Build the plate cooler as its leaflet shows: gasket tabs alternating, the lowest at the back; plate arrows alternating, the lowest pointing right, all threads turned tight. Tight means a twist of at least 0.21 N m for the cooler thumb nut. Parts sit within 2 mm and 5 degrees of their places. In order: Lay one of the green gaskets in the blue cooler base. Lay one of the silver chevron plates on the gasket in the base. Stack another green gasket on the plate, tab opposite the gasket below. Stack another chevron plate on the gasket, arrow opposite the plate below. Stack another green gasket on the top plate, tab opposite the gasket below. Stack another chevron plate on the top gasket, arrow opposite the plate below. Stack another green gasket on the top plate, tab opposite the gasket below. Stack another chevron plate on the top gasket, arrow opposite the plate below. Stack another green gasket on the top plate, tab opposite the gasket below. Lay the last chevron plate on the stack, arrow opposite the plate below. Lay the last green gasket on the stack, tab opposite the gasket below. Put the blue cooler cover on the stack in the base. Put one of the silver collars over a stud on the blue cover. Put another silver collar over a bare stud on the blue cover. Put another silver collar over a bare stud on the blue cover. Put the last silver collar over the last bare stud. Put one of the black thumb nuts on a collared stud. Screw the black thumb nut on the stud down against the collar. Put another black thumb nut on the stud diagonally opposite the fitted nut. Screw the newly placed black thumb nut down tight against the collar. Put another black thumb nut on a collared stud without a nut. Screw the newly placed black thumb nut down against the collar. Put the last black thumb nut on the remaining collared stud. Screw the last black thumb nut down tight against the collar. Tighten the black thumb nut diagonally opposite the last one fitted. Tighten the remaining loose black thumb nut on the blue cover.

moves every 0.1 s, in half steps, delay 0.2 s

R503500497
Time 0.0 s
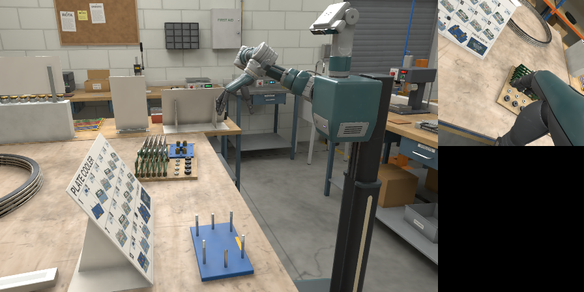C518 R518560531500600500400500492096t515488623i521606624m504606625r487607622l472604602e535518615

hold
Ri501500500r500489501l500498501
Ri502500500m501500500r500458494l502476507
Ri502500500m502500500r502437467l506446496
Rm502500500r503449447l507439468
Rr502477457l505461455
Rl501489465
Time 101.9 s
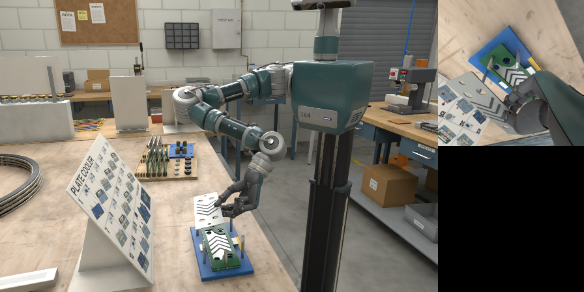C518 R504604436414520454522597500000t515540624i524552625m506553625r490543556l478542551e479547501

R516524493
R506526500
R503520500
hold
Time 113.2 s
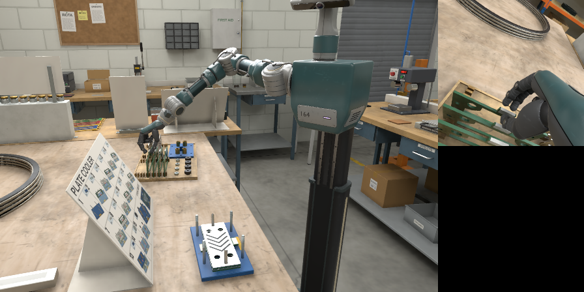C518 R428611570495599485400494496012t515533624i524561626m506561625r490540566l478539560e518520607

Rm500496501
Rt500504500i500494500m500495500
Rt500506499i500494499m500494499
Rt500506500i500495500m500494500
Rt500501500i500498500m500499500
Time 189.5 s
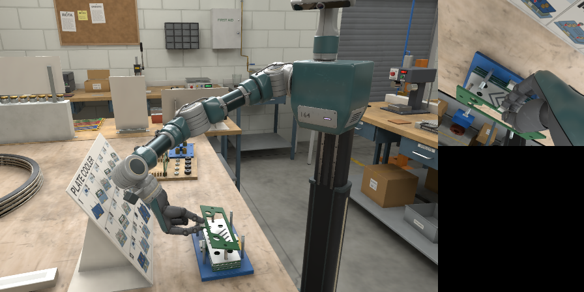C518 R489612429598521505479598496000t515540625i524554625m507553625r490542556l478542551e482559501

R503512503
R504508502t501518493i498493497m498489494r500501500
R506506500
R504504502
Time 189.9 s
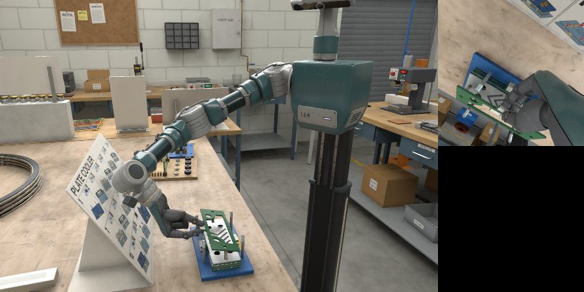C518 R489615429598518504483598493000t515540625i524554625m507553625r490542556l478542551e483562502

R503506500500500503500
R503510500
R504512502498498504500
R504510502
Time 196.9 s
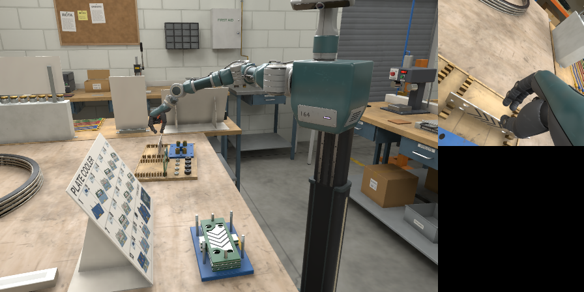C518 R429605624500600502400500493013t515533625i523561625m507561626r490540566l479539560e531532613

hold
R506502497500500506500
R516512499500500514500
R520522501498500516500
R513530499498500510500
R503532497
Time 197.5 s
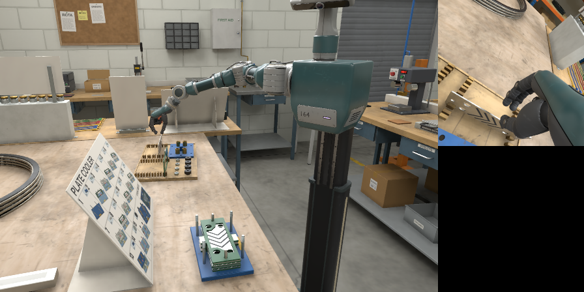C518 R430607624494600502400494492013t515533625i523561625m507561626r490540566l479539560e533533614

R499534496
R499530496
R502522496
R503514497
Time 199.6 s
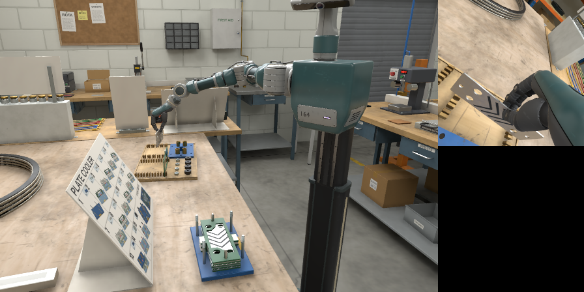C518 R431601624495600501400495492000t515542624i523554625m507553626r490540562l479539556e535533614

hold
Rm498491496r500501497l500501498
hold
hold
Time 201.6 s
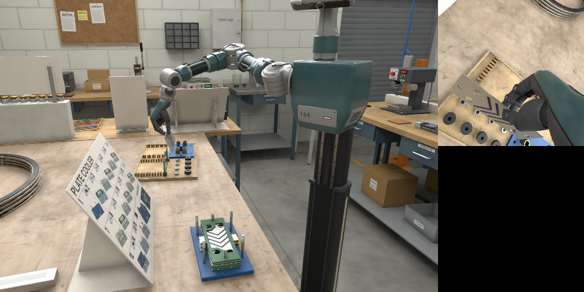C518 R450589564537592510408539489000t515542625i524554625m507553626r490542556l478542551e522514608

R536504392503498480500
R536504392503498480500
R536506395503496480500
R533506395502498479500
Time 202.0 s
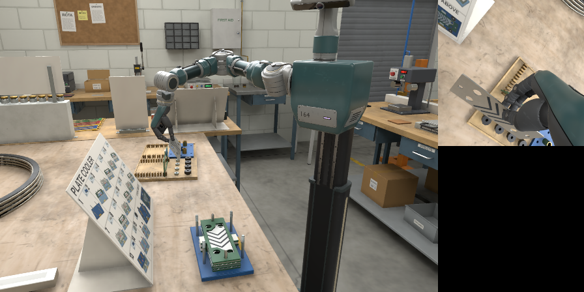C518 R457590542550586513415551488000t515542625i524554625m507553626r490542556l478542551e509520602

R535506394502498479500
R536506395503498480500
R536506395503496480500
R536508395503496480500
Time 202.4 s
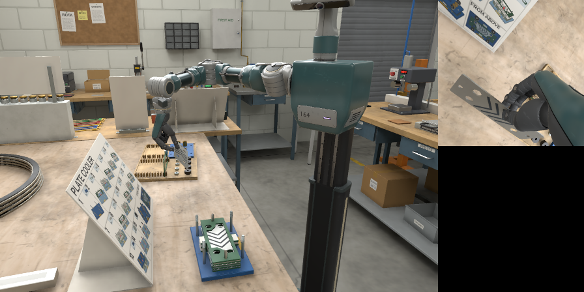C518 R464591520561577516423563488000t515542625i524554625m507553626r490542556l478542551e494530590

R536508395502498479500e449542411
R537510397502498479500e456536409
R537510397503498480500
R537514397503498480500
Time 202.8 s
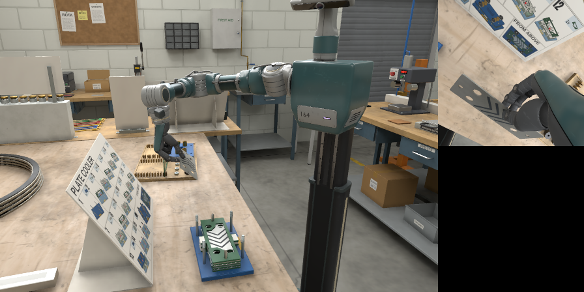C518 R471593498571567519434574489000t515542625i524554625m507553626r490542556l478542551e482540572

R536514395503498480500
R535516396503498480500
R536516398503498480500
R536518398502496479500
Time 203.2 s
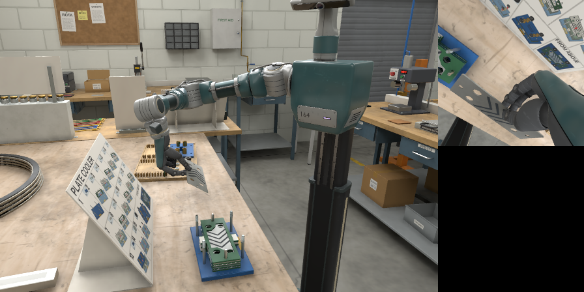C518 R478595477580556522445583490000t515542625i524554625m507553626r490542556l478542551e475548552

R537522397502496479500
R537524397502498479500
R537526399503498480500
R536528401505498479500
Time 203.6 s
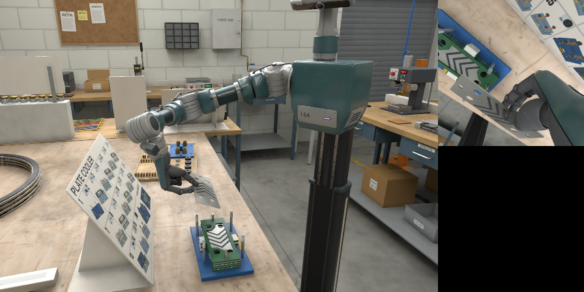C518 R485599455587542525458590491000t515542625i524554625m507553626r490542556l478542551e475555528

R536532406502498479500
R533534415502498482500
R522532444502498487500
R514528474
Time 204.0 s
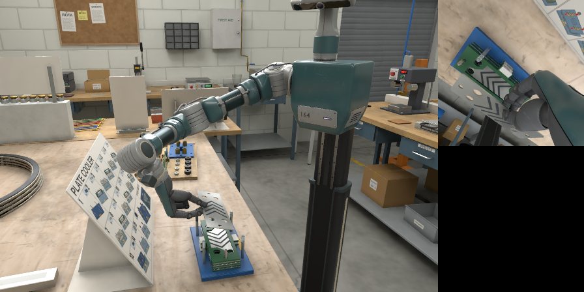C518 R492606433592526528475596493000t515542625i524554625m507553626r490542556l478542551e484560498

R504526496
R503524503
R503514500
hold
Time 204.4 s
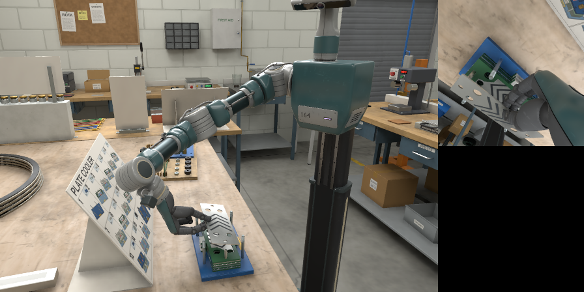C518 R493611429593524529477597493000t515542625i524554625m507553626r490542556l478542551e487561493

Rt500518492i497491496m499492496r500501500
hold
R503498503
hold
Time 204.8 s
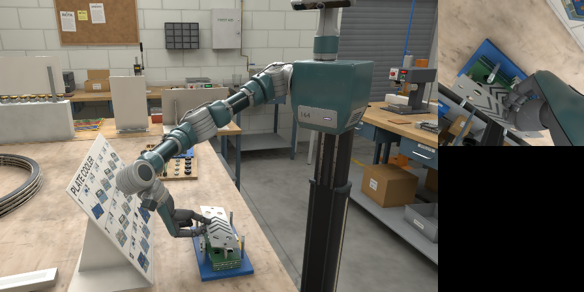C518 R493612429593524529477597493000t515542624i523554625m507553626r490543556l478542551e488562492

R506504503499500501500
R507512504497500506500e494498508
R507516507496500507500
R504510504
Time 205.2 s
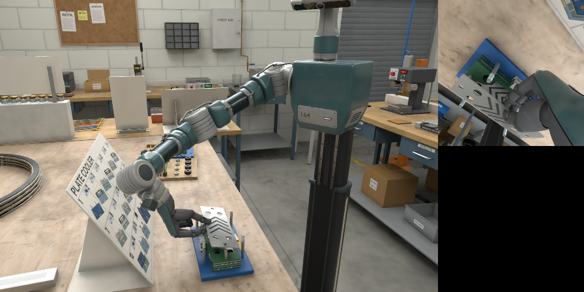C518 R493613429593525529476597492000t515542624i523554625m507553626r490543556l478542551e488562492

R504508502498500504500
R504504499498500507500
R506502500497500511500
R506500503498500513500
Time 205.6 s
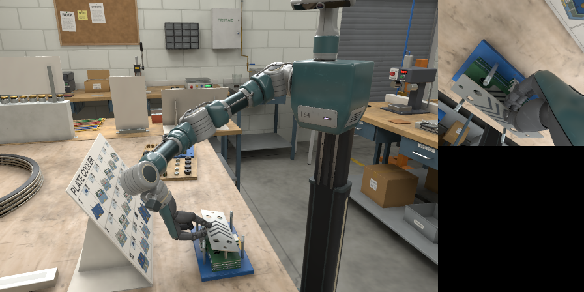C518 R493616430591529528472596491000t515542624i523554625m507553626r490543556l478542551e487562495

R504500502498500513500
R504502502498500513500
R504502502497500511500
hold
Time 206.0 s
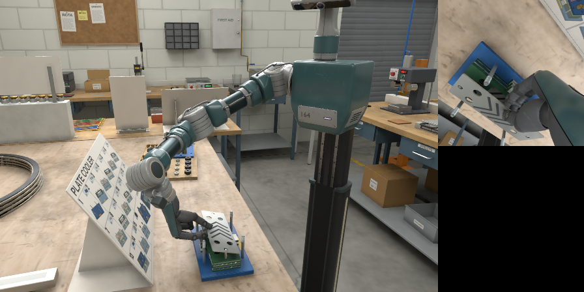C518 R494617430589537528465593489000t515542624i523554625m507553626r490543556l478542551e485562498

hold
hold
Rt500509497i500496498m499496498
R504498502t501500500i500499500m500499500
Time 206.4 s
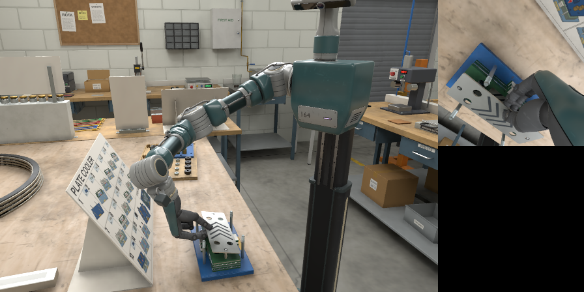C518 R494617430587541527461591488000t515542624i523554625m507553626r490543556l478542551e484562500

R503496500t500499500i500501500m500501500
Rt500499500i499501500m500502500
R493496498t499499500i499502500
R483496497t499498500i500503500m500503500
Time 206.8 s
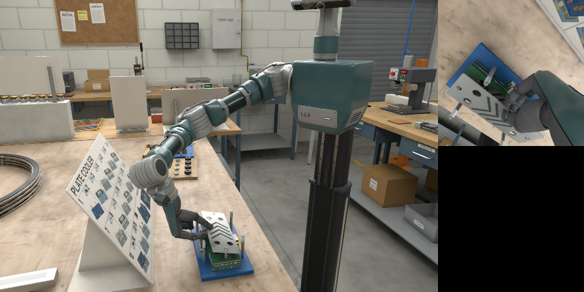C518 R494617430587541527461591488000t515540625i523555625m507554626r490543556l478542551e484562500

R472490493t500493500i500506500m500506500r500499504l501498503
R469482493501498501500i501506500m500505499l500499503
R475454499i501503500r500498507l501498506
R483432511501500504500i501500500r500500504l500499503
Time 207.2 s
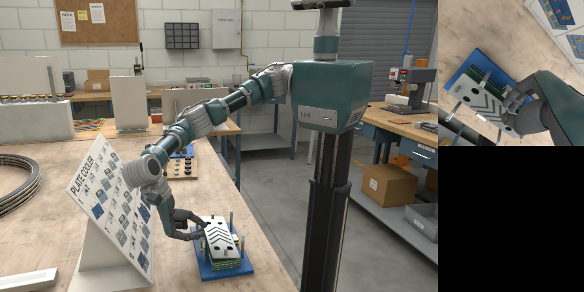C518 R489616429587541527461591488009t515536625i523560625m507559626r490542558l478541552e485561497

R483438543502498514500r500501503
R479460574505496523500i500499500r500500502l500500502
R476480597506496527500e463480595
R474488601506498527500e468478598
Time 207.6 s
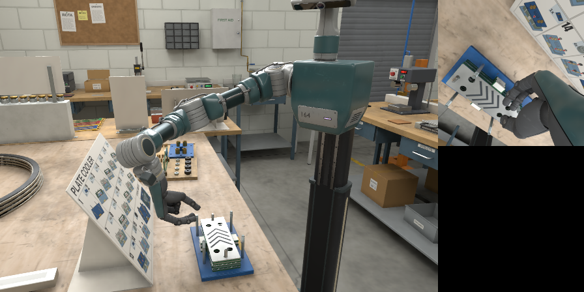C518 R484605434584546530455589489013t515533625i524561625m506561625r490542563l478540556e481555500

R475492602506498527500r500499501l501500501
R477492601506496527500l501500501
R477494601505496526500r500499501
R475494602506496524500r500500501l500500501
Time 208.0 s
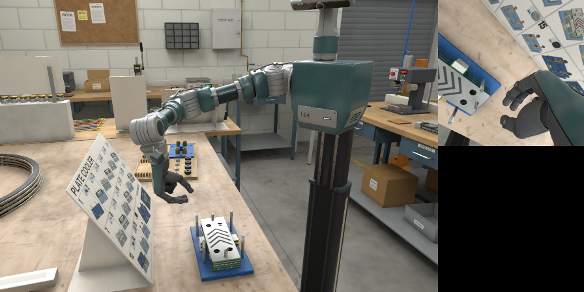C518 R478603456573560533439579491013t515533625i524561625m506561625r490541565l478540558e474551521

R474494604506496524500r500500501
R474494604506496524500
R477496604506496524500
R477498604506496524500
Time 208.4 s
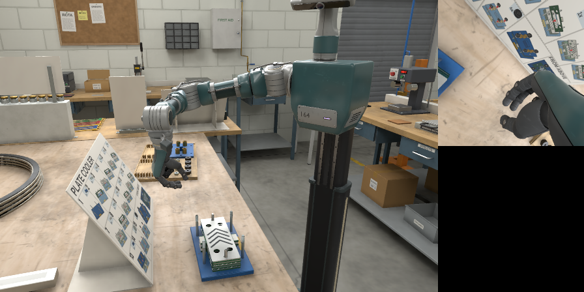C518 R472602477560571537426567492013t515533625i524561625m506561625r490540566l478540559e473547541

R475498602506496524500e523470588
R475498602506498524500
R475498602506498524500
R477502604506496524500
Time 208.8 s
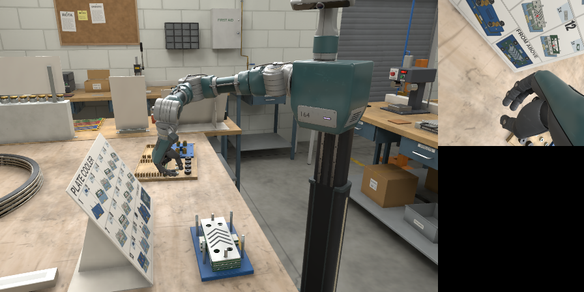C518 R465602499546579541416553492013t515533625i524561625m506561625r490540566l478540559e477542560

R475502602505496526500
R475500602505498526500
R477500604505498526500
R477502604508496526500
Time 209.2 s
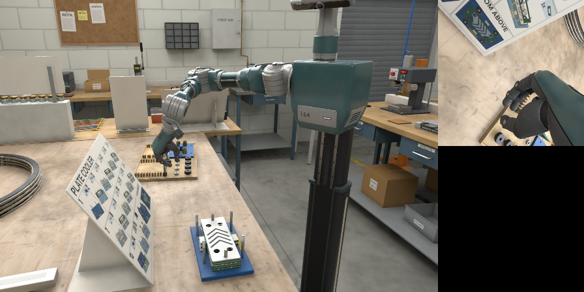C518 R459603521530584545408538492013t515533625i524561625m506561625r490540566l478540559e485537578

R477504604506496527500
R475506602506496527500
R477506604506498527500e563462553
R475506602505498528500
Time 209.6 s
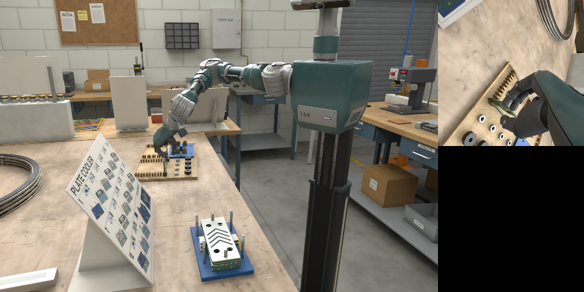C518 R453603543514586549403521491013t515533625i524561625m506561625r490540566l478540559e497529593

R475506602506496530500
R478508597508496529500
R488506560504498519500
R496502523
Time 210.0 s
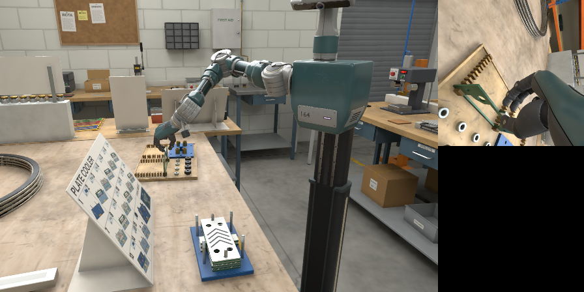C518 R447605564495585553401502489013t515533625i524561625m506561625r490540566l478540559e510521602

hold
R500498497501500501500
hold
hold
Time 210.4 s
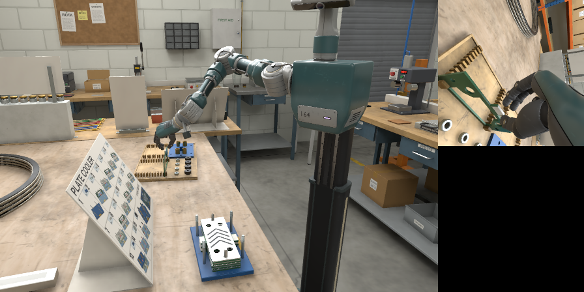C518 R446606570490584554401496488013t515533625i524561625m506561625r490540566l478540559e513518604

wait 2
R504500499
hold
R503498500
hold
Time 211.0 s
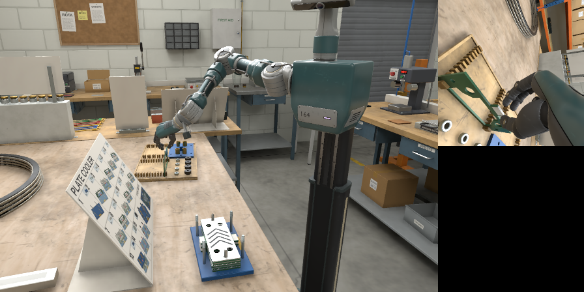C518 R446606570490584554401496488013t515533625i524561625m506561625r490540566l478540559e513518604

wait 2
R500500500
R497502500
R497516500
R500530500
R503530500
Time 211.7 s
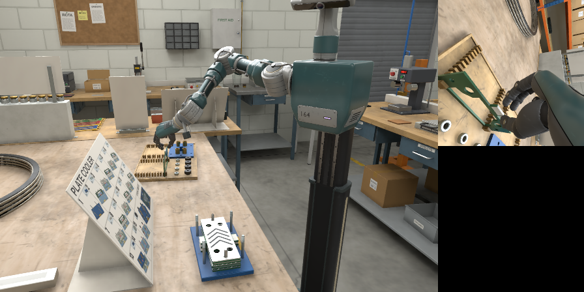C518 R446606570490584554401496488013t515533625i524561625m506561625r490540566l478540559e513518604

R503520500
hold
R503502500
R503500500
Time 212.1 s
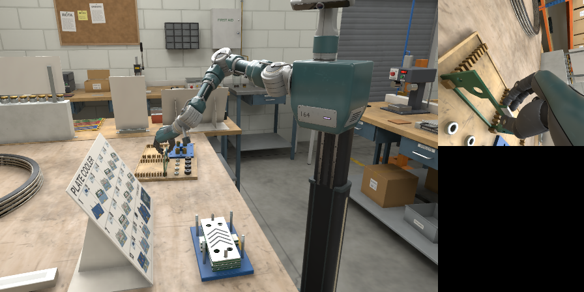C518 R445611570490584554401496488013t515533625i524561625m506561625r490540566l478540559e510520603

Rt500506500i500495500m500495500
hold
Rt500506500i500495500m500495500
Rt500505500i500495500m500495500
Rt500505500i500495500m500495500
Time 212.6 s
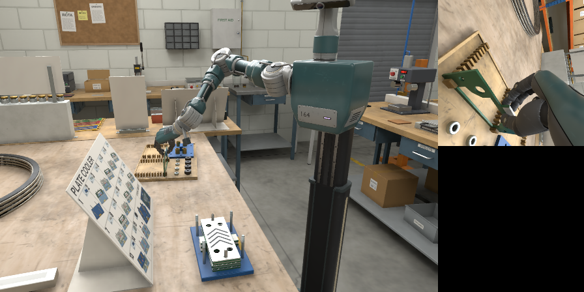C518 R445612571490584554401496488006t515536625i524557626m506558625r490540566l478540559e510520603

Rt500502500i500499500m500499500
Rt501509497i499497498m499498498r500500499
R501500499t502516494i498494497m499495497r500500497l501500498
Rt502520492i498491496m499492496
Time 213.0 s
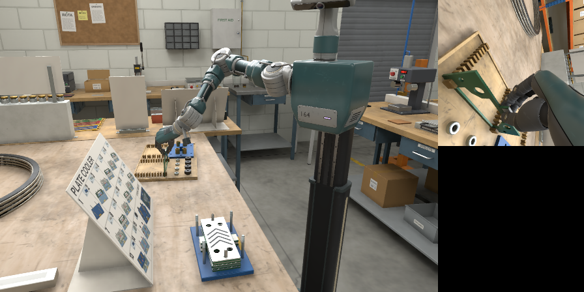C518 R445611570490584554401496488001t515538626i524554626m507554626r490540566l478540559e510520603

Rt502518493r500500497l501500497
R504490499i498490496m500491495r500500497
R504474499501500501500l501500498
R503452500r500500497l500500498
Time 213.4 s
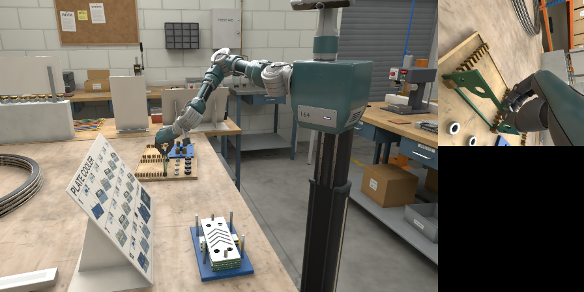C518 R445612570490584554401496488000t515541625i524555625m506555625r490540563l479540557e510520603

R503432500e533484518
R503416500m498492496r500501497l500500498e542484521
R503404500
R504422499r500501498l500501498
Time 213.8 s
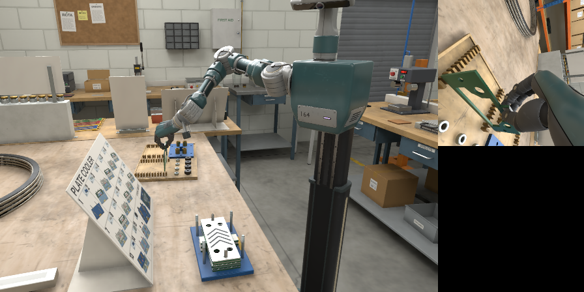C518 R445603571489583554401495488000t515541625i524554625m507555625r490540560l479540555e514518605

R503458500
hold
R499500499r500501499l500501499
hold
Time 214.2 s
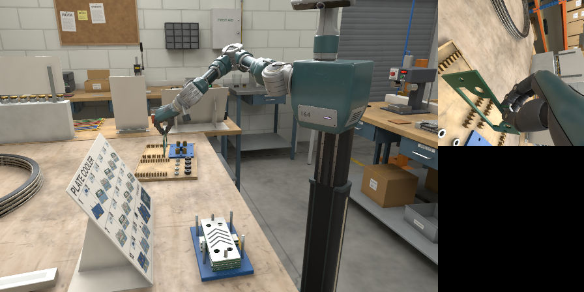C518 R446588570490583554401495488000t515541625i524554625m505555625r490541558l478540552e521515608

R502490496501500501500
R502476493501498501500r499501499l500501499
R499472479507492502500
R497484459516484502500
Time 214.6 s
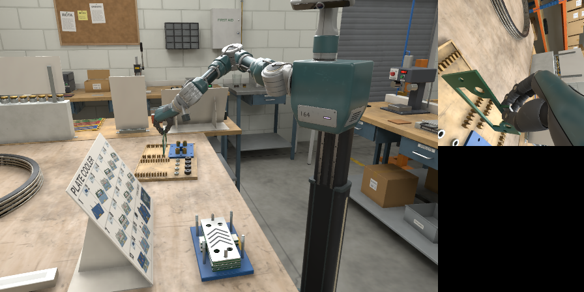C518 R445588570489583554401495488000t515541625i524554625m505555625r490542557l478541552e521515608

R492496439523476504500
R491504429525472504500
R492504428525472504500
R498506428527472502500
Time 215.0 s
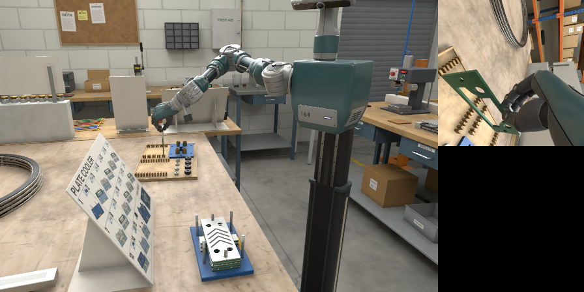C518 R444584563482578561403495477000t515541625i524554625m505555625r490543556l478542551e516516606

R501504428525472504500
R502504429525472504500
R504504431527472505500
R507504431528470504500
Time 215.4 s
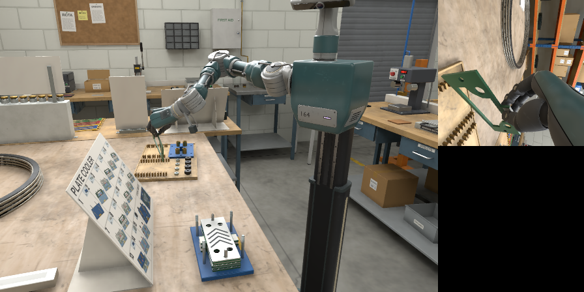C518 R442585549467565569410500457000t515541625i524554625m505555625r490543556l478542551e505522599

R509504431525470504500
R512504431525472504500
R515506431525472504500
R516504433525472504500
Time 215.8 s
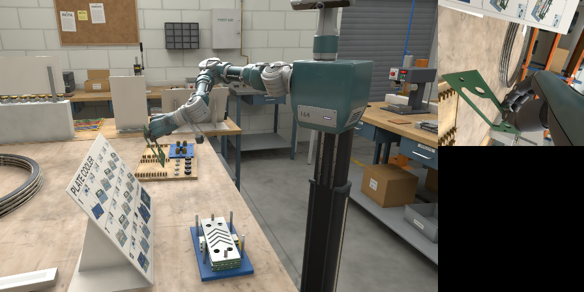C518 R442585535451551571420507440000t515541625i524554625m505555625r490543556l478542551e495530591

R518504434525470504500
R521504434528470504500
R522506436528472504500
R525506436525472504500
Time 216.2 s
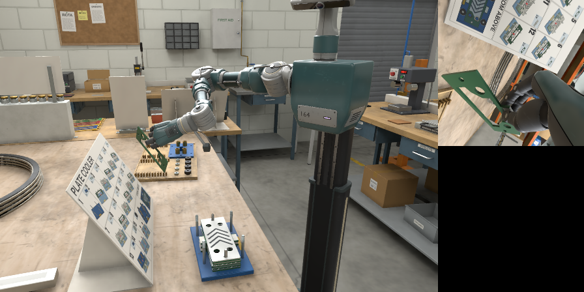C518 R444586520436536567434518427000t515541625i524554625m505555625r490543556l478542551e489538583

R526506437525472504500
R529506437525470504500e482520460
R529506437525470504500t501518493i497490496e483518461
R530504439525472504500
